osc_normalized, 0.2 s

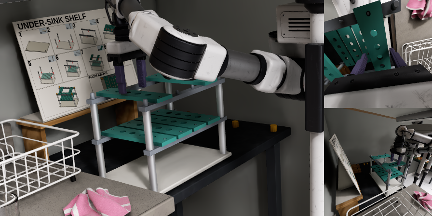R 628 162 1127, 0 0 -100, 0 100 0, 64. Base. Camera -320 1098 1406, 65 -72 -25, -75 -65 -9

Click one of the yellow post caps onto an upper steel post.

[0.015, -0.131, 0.187, -0.003, 0.000, 0.043, -0.16, 0.000, 0.000, 0.000]
